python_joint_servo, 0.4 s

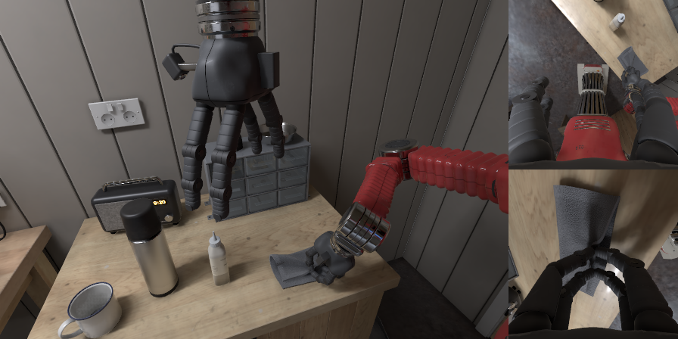R joints 71 50 -86 136 -131 102 114, 407 -221 900, 35 -22 -91, -78 48 -41, 0, tips 18 -5 147, 18 10 147, -18 7 146, -18 -3 147. L joints 141 8 -109 70 -43 98 -33, 472 3 1295, 0 0 -100, 0 -100 0, 126, tips 18 74 147, 18 -74 147, -18 -74 147, -18 74 147. Torso joints 445. Camera 325 230 1445, 44 -76 -48, -88 -47 -5
right.servo_j([1.233, 0.869, -1.493, 2.368, -2.287, 1.779, 1.996])
right.gripper.move(0.000)
right.move_thumb(0.018, -0.005, 0.147)
right.move_index(0.018, 0.010, 0.147)
right.move_middle(-0.018, 0.007, 0.146)
right.move_ring(-0.018, -0.003, 0.147)
left.servo_j([2.453, 0.136, -1.903, 1.223, -0.743, 1.703, -0.571])
left.gripper.move(0.126)
left.move_thumb(0.018, 0.074, 0.147)
left.move_index(0.018, -0.074, 0.147)
left.move_middle(-0.018, -0.074, 0.147)
left.move_ring(-0.018, 0.074, 0.147)
torso.move(0.445)

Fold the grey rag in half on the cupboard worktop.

right.gripper.move(0.023)
right.move_thumb(0.018, -0.023, 0.146)
right.move_index(0.018, 0.020, 0.146)
right.move_middle(-0.018, 0.018, 0.145)
right.move_ring(-0.018, -0.012, 0.145)
